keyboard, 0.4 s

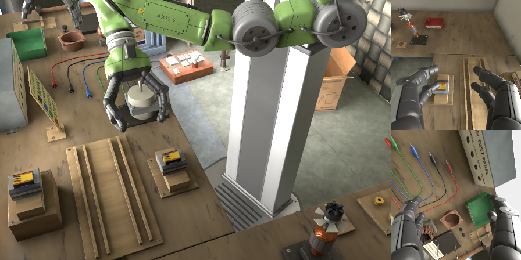R -417 521 1051, -20 98 -7, -98 -20 2, 126, tips 18 -74 147, 18 74 147, -18 74 147, -18 -74 147. L -106 514 586, 27 67 -70, -94 1 -35, 65, tips 18 41 147, 18 -40 147, -18 -40 146, -18 40 147. Base. Camera 695, 0 68 73, 100 0 0

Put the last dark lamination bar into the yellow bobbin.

L> a5 r6 w1 k2
